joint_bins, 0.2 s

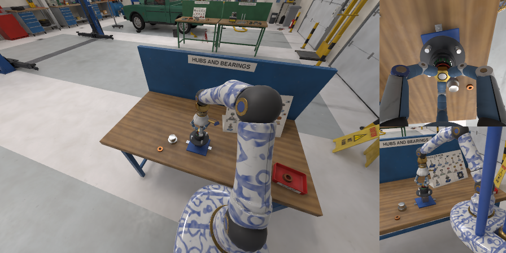R joints 0 31 20 98 -12 54 -101, 521 124 156, 0 0 -100, -58 81 0, 22, tips 0 -19 131, 15 11 131, -18 8 131. Torso joints 577. Base. Camera 19 156 760, 67 4 -75, 6 -100 0

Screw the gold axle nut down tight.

115 126 109 128 140 126 205 12 128 128 129 128 128 128 129 128 129 128 128 128 128
